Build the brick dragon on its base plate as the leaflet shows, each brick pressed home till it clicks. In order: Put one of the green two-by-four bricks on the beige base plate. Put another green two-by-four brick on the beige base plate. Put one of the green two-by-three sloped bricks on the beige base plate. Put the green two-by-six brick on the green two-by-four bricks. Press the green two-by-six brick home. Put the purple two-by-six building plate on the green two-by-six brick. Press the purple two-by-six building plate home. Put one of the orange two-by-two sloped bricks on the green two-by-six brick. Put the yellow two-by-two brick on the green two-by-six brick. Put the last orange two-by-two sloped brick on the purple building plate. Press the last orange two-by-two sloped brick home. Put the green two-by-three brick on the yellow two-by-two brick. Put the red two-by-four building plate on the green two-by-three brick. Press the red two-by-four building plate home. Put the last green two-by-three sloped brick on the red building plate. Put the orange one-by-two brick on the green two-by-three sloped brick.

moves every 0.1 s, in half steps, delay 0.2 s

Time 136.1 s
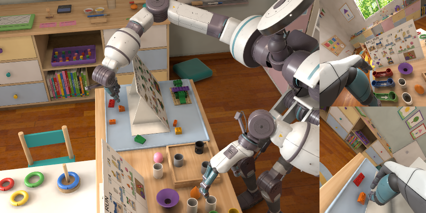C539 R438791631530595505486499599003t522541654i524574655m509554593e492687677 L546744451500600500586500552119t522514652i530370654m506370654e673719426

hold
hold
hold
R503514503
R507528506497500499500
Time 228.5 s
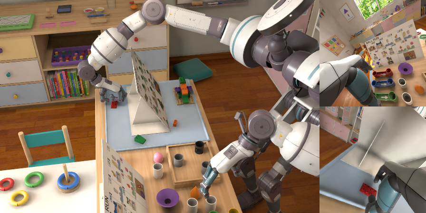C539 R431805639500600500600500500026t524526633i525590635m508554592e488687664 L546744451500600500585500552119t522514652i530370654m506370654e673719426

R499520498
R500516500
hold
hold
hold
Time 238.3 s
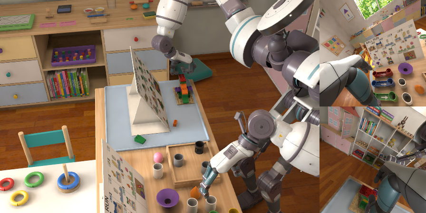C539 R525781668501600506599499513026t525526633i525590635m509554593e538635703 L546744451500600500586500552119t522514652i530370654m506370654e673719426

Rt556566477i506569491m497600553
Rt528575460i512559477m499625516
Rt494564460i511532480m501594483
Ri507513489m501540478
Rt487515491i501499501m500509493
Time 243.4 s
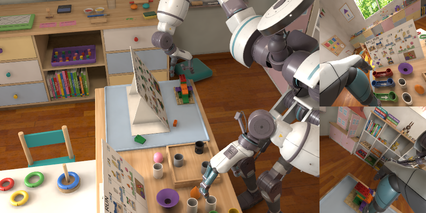C539 R524774664500600499597500523071t522496654i522620656m508555593e543633705 L546744451500600500586500552119t522514652i530370654m506370654e673719426

hold
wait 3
R497490493498494501500t500502500i500498500
R494478485497486499500t500505501i500495500
R492466473497478499500t499508501i499493500e506508517
R491456465496472500500t499509501i499494499e509516522
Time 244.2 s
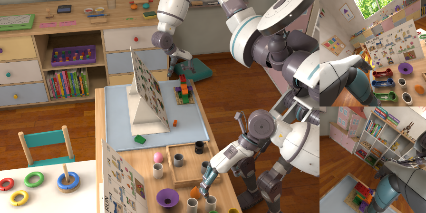C539 R524774663500600499597500525082t522487652i522623655m508555593e543633705 L546744451500600500586500552119t522514652i530370654m506370654e673719426

R487450460495466498500t500510500e501506508
R485446456495462498500t500511500i500495499
R485446450495462498500t500511500i500493499
R485446450496462495500t500511500i500491499
R486446452496462495500t500511500i500490500
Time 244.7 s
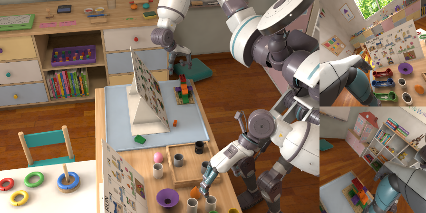C539 R521762654503600495587500550062t522501653i521611655m508555593e544633707 L546744451500600500585500552119t522514652i530370654m506370654e673719426

R484446453496462495500t500511500i500490500
R484450453496462495500t500511500i501489500e478516498
R485456454496464495500t500510500i500495500e474526504
R483464455496464495500t500508500i500495500
R483466455496462495500t500502500i500496500
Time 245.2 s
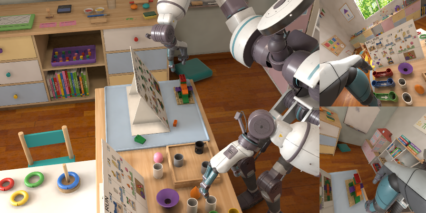C539 R517748641509599493564499577037t521518653i521596654m508555593e540632702 L546744451500600500585500552119t522514652i530370654m506370654e673719426

R484470453496462495500t500502500
R486472454496462495500i500497500
R485478456498462494500t500499500i500499500
R483480457498464494500t500501500i500499500
R483484457498464494500t500505499i500495499m500500498
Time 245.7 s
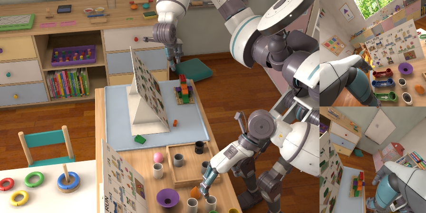C539 R513739629515599494535500594028t521525653i522591655m508555593e534631695 L546744451500600500585500552119t522514652i530370654m506370654e673719426

R483486457498464494500t500501500i500499500m500500501
R485488456500462496500i500501500m500500501
R485488456500462496500
R485490456500462494500
R484494459500464494500
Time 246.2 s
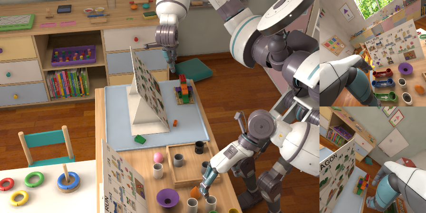C539 R509735618522598500501500600025t521526653i522589654m508554593e529628684 L546744451500600500585500552119t522514652i530370654m506370654e673719426

R484496459500464496500
R484496459500462496500e475510473
R486498458500462496500e463526482
R484500459500464496500e468522478
R484502459502464495500e480508469
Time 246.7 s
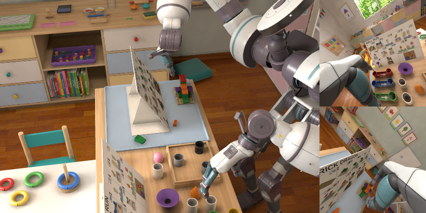C539 R505733607526596510467499594027t521526653i522590654m508554593e524628674 L546744451500600500586500552119t522514652i530370654m506370654e673719426

R486502458502462495500
R488502458503462497500
R486502458503464497500
R486506458503464497500
R486508458503462497500e475518480
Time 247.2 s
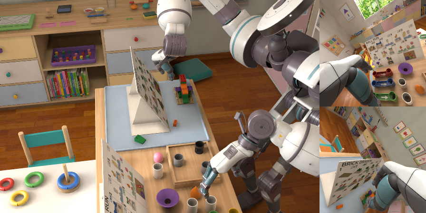C539 R501733597525595521437500577027t521526653i522590654m508554593e518630665 L546744451500600500585500552119t522514652i530370654m506370654e673719426

R487508460503462497500e465534488
R486508463503464497500e473526485
R485510461504464499500e484512476
R487510460504462499500
R487514460506462498500e483516479
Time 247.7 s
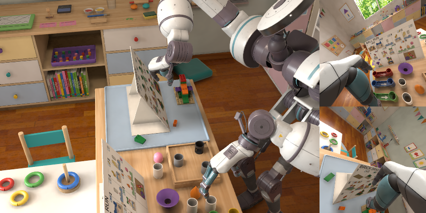C539 R497735587519593532414500552027t521526653i522590654m508554593e512634658 L546744451500600500586500552119t522514652i530370654m506370654e673719426

R485516461504462499500e470534488
R482520464504464499500e470536490
R480522465504464499500e482522486
R482526464504462500500e480524488
R482528464504462500500e470544494
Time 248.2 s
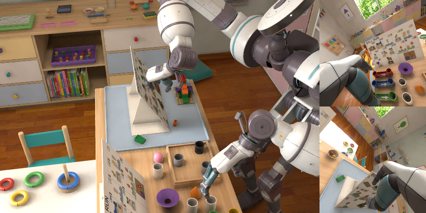C539 R493738576508591542402500519027t521526653i522590654m508554593e506640653 L546744451500600500585500552119t522514652i530370654m506370654e673719426

R481534467504462500500e470546494
R475544469504464500500e465554498
R470558473505464502500e462564502
R465574477503464503500e465568503
R463590488503470501500e461586511
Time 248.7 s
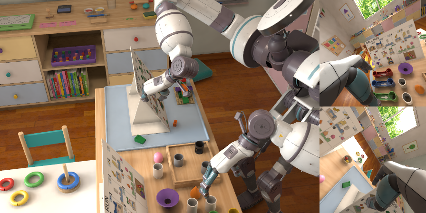C539 R487746567493588547401500485027t521526653i522590654m508554593e499649649 L546744451500600500586500552119t522514652i530370654m506370654e673719426

R461602500503478501500e463588514
R461610511501484502500e471578509
R463608514501484502500e479560512
R469600514501476502500e486550514
R475592514503468503500e489544521
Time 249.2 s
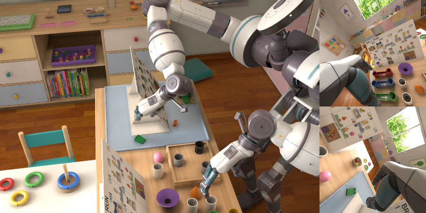C539 R477770565481586547408500462027t521526653i522590654m508554593e490670650 L546744451500600500586500552119t522514652i530370654m506370654e673719426

R482574514503464503500e494538528
R487556511503462503500
R493540509501462504500
R497530508501462504500
R498522507501464504500
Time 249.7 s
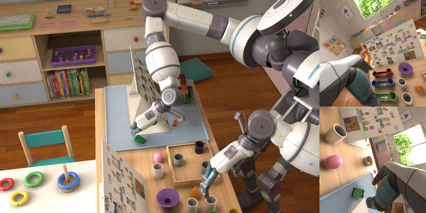C539 R470791567466584543422501437027t521526653i522590654m508554593e487680655 L546744451500600500586500552119t522514652i530370654m506370654e673719426

R500516504503466503500e507510540
R500512504501472504500e507508534
R500508504501478504500e506504526
R501502502501488502500e503502520
R500502500500496500500
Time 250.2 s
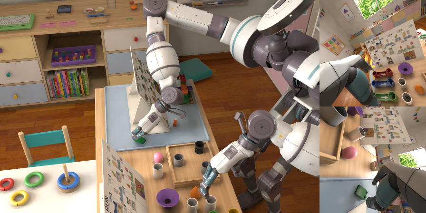C539 R469796568451581532445500416027t521525653i522590654m508554593e489682663 L546744451500600500586500552119t522514652i530370654m506370654e673720426

hold
hold
hold
R502514506500498500500
R502528512
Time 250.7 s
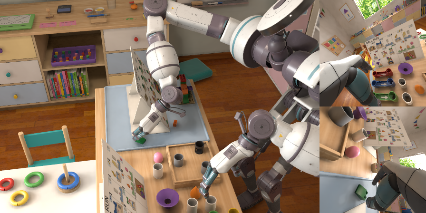C539 R469797568449581529450500413027t521525653i522590654m508554593e489682666 L546744451500600500586500552119t522514652i530370654m506370654e673719426

R502534510
R500530504
R500522500
R500512500
hold
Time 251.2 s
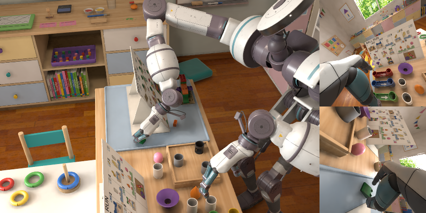C539 R469803570449581529451500413027t521525653i522590654m508554593e488686665 L546744451500600500586500552119t522514652i530370654m506370654e673719426

R500500500
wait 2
Rt500503500i500498500
Rt500505500i500496500
hold
Rt500504500i500496500
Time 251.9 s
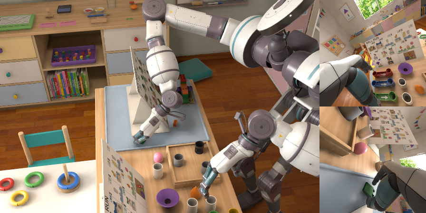C539 R469804570449581529451500413026t521526653i522590654m508554593e488687665 L546744451500600500586500552119t522514652i530370654m506370654e673719426

Rt500504500i500496500
Ri500496500
Rt500504500i500496500
Rt500504500i501496500
Rt500499500i500501500
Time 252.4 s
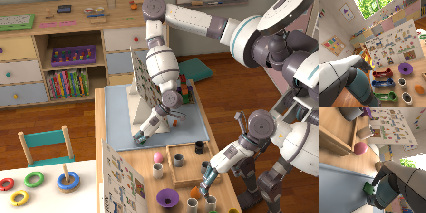C539 R469804570449581529451500413017t521533653i523584655m508554593e488687665 L546744451500600500586500552119t522514652i530370654m506370654e673719426

Rt501505499i501494499m500500499
Rt501512497i502488497m500499496
Rt501517495i502483495
Rm500500496
Rt501517496i502484496m500500496
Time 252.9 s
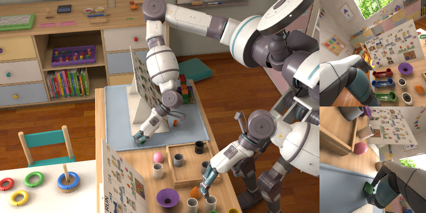C539 R469804570449581529451500413013t522535653i524582654m508554591e488687665 L546744451500600500586500552119t522514652i530370654m506370654e673719426

Rt502517496m500500496
Rm500500496
Rm500500496
R500496500499504498500
R502488499499510498500m500500496
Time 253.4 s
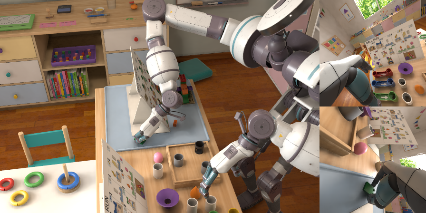C539 R469804570449581529451500413012t521535653i523581655m508554584e488687665 L546744451500600500586500552119t522514652i530370654m506370654e673719426

R503474497500518500500
R504458494500526500500
R505438492500532500500m500502498e500470468
R511422489500536500500e502462467
R517408489500536500500e507450463
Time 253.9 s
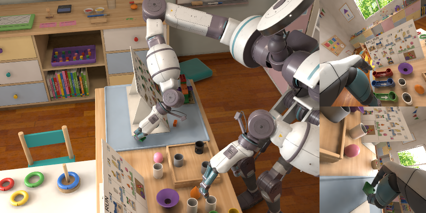C539 R470798569454581536438500421012t521535653i523581655m508554580e488684661 L546744451500600500586500552119t522514652i530370654m506370654e673720426

R521396488503536501500e509444462
R523390487503536501500e507462474
R525390486502532499500e505478485
R527392492502532499500e508468482
R530392501502532499500e515450479
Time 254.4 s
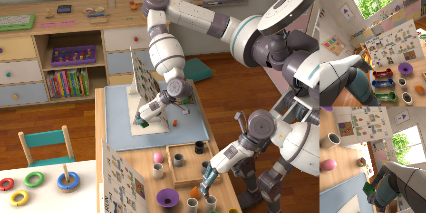C539 R475772567467581548417499445013t521535653i523581655m508556579e489673654 L546744451500600500585500552119t522514652i530370654m506370654e673719426

R535398514502534499500e523436482
R539406530502538499500e527434492
R541416544503540501500e525446503
R542430559503538501500e524458519
R543444571502538499500e530454529
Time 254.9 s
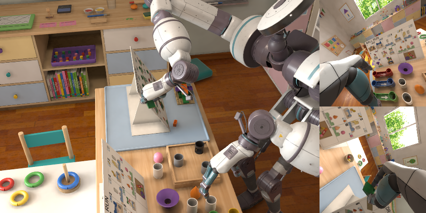C539 R484746571484581556404500472013t521535653i523581655m508556579e494660652 L546744451500600500586500552119t522514652i530370654m506370654e673719426

R542454580502540499500e542438535
R545462588502540499500e552430540
R545468594502538499500e555436549
R544476597502538499500e559440552
R539484596502540499500e561444547
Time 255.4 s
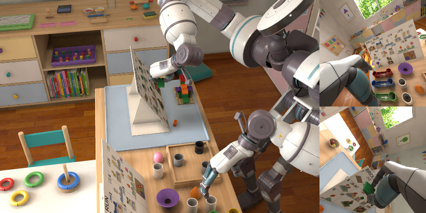C539 R497733591503581558400499506013t521535653i523581655m508556579e503646661 L546744451500600500586500552119t522514652i530370654m506370654e673719426

R536492589502540499500e554456546
R530496578502538499500e541474544
R525502572502538499500e539474534
R521504565502540499500e534482532
R520508559502540499500e522498534
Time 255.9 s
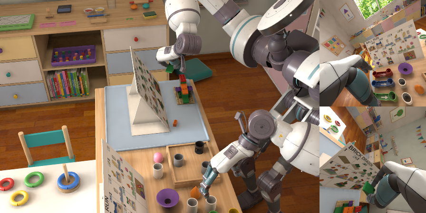C539 R507730614523581554408499540013t521535653i523581655m508556579e517635675 L546744451500600500586500552119t522514652i530370654m506370654e673719426

R519512555501538497500e517504534
R516512552502538499500e524488523
R513514551502538499500e525486520
R514516546502538499500
R512518542500538500500e515504527
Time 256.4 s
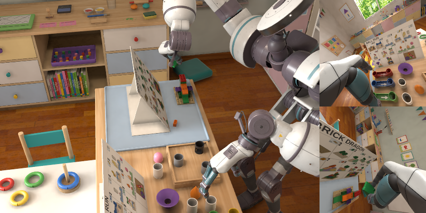C539 R513732628541581543428500569013t521535653i523581655m508556579e524633684 L546744451500600500586500552119t522514652i530370654m506370654e673719426

R510520541500538500500e520490514
R509520539502536499500e521486511
R509520535502536499500e514500518
R509522533500538500500
R507522534500538500500
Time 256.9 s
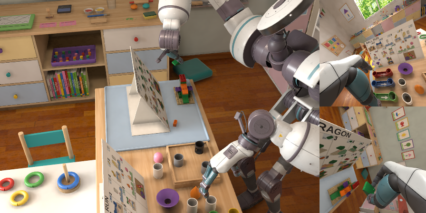C539 R517737638553580527456500590013t521535653i523581655m508556579e530631690 L546744451500600500586500552119t522514652i530370654m506370654e673719426

R505524535500536500500
R506524532502536499500
R507526529502536499500t503517495e510506520
R506526528502536499500e516486502
R506526526500536500500e519482499
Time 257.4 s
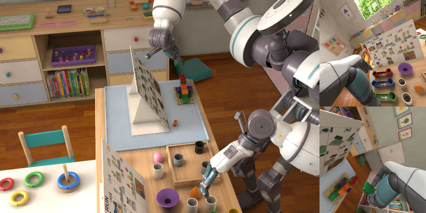C539 R519744646560580507489500599013t521535653i523581655m508556579e532637699 L546744451500600500586500552119t522514652i530370654m506370654e673719426

R505526524501538502500e515496511
R505526524501538502500e512510525
R504528526500536500500e512516530
R504530526500536500500e513516529
R507528523500536500500e515514528
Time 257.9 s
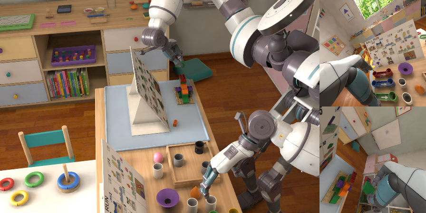C539 R521751652558580487524499597013t522536653i523582655m508556579e536636702 L546744451500600500586500552119t522514652i530370654m506370654e673719426

R507528523500538500500e517512528
R507526523500538500500e518510525
R507528525500536500500e519508523
R507528523500536500500e522516530
R507528523500538500500e525522537
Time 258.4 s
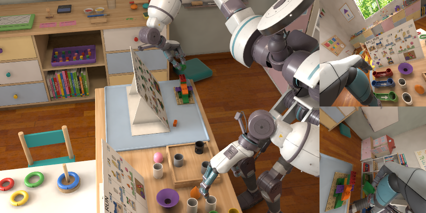C539 R522758657550580467555499583013t522536653i523582655m508556579e540640710 L546744451500600500586500552119t522514652i530370654m506370654e673719426

R507528523500538500500
R507528523500536500500
R508530521500536500500
R508530521500538500500
R508528521500538500500
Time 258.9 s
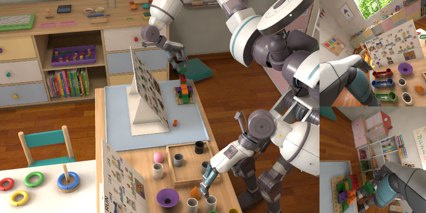C539 R523766663537580452580499560013t522536653i523582655m508556579e546643717 L546744451500600500586500552119t522514652i530370654m506370654e673719426

R508528521500536500500
R507530519500536500500
R508532516500536500500
R507528512500532500500
R505522509500524500500
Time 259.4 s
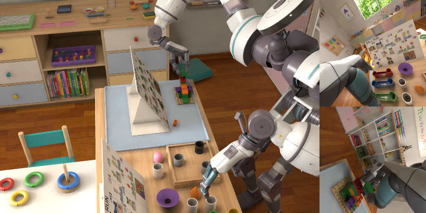C539 R524774667518580443596499529013t522536653i523582655m508556579e552643721 L546744451500600500586500552119t522514652i530370654m506370654e673719426

R502514506500516500500
R501508502500508500500
hold
hold
hold
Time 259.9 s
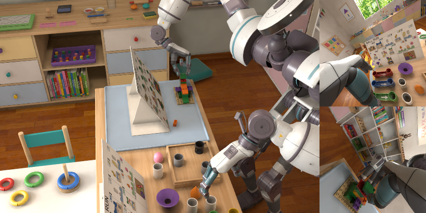C539 R525779669509580440599499513013t522536653i523582655m508556579e554644723 L546744451500600500586500552119t522514652i530370654m506370654e673719426

R503500497501502502500
R503500492501504502500
R502504495
R501506497t501516496
R500506500
hold
